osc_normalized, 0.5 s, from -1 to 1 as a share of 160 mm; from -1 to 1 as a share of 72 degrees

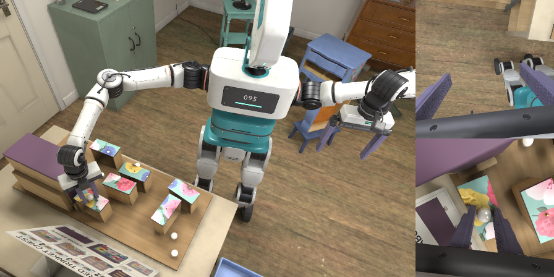R 499 -528 137, 0 0 -100, -69 72 0, 32. L 340 300 467, 0 0 -100, 0 -100 0, 128. Base. Camera 944 -82 1106, -65 -4 -75, -16 98 8

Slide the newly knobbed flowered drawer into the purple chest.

[-0.003, -0.001, -0.004, -0.001, -0.002, 0.807, 0.50, 0.000, 0.000, 0.000, 0.000, 0.000, 0.000, -1.00, 0.000, 0.000, 0.000]
